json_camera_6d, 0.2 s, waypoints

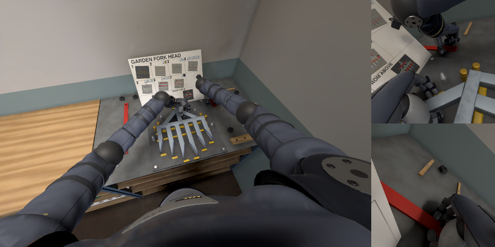R 186 -141 858, 1 55 83, 96 -23 15, 11, tips 17 29 106, 18 64 107, 6 44 69, -10 40 61, -21 39 55. L -1 -64 759, 24 64 73, -46 74 -49, 30, tips 16 -25 124, 24 -71 126, 7 -69 125, -10 -41 59, -22 -40 53. Base. Head -14 56. Camera 1478, 0 -56 -83
{"right": {"position": [0.186, -0.141, 0.858], "rotation": [-0.279, -0.798, 0.534, 0.960, -0.235, 0.150], "gripper": 0.011, "thumb": [0.017, 0.029, 0.106], "index": [0.018, 0.064, 0.107], "middle": [0.006, 0.044, 0.069], "ring": [-0.010, 0.040, 0.061], "little": [-0.021, 0.039, 0.055]}, "left": {"position": [-0.001, -0.064, 0.759], "rotation": [0.853, 0.219, -0.473, -0.462, 0.739, -0.491], "gripper": 0.030, "thumb": [0.016, -0.025, 0.124], "index": [0.024, -0.071, 0.126], "middle": [0.007, -0.069, 0.125], "ring": [-0.010, -0.041, 0.059], "little": [-0.022, -0.040, 0.053]}, "base": [0.000, 0.000, 0.000], "head": [-0.252, 0.978]}

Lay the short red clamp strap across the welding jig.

{"right": {"position": [0.190, -0.136, 0.850], "rotation": [-0.279, -0.797, 0.535, 0.960, -0.234, 0.151], "gripper": 0.000, "thumb": [0.018, 0.038, 0.102], "index": [0.020, 0.052, 0.102], "middle": [0.006, 0.044, 0.067], "ring": [-0.010, 0.040, 0.059], "little": [-0.021, 0.039, 0.054]}, "left": {"position": [-0.001, -0.070, 0.751], "rotation": [0.853, 0.219, -0.473, -0.462, 0.738, -0.491], "gripper": 0.031, "thumb": [0.015, -0.024, 0.124], "index": [0.023, -0.070, 0.125], "middle": [0.007, -0.070, 0.125], "ring": [-0.010, -0.041, 0.063], "little": [-0.021, -0.039, 0.056]}, "base": [0.000, 0.000, 0.000], "head": [-0.252, 0.978]}
